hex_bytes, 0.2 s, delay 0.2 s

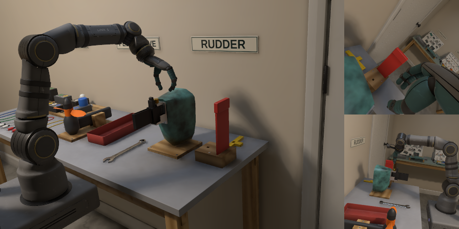R -45 264 1103, 5 100 2, 82 -3 -57, 33, tips 13 17 104, 20 62 105, 5 62 105. Base. Camera 522, -3 31 95, 100 9 0

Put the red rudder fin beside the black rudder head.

85DA3E7D680386485096F800800800800800800800800800800800800
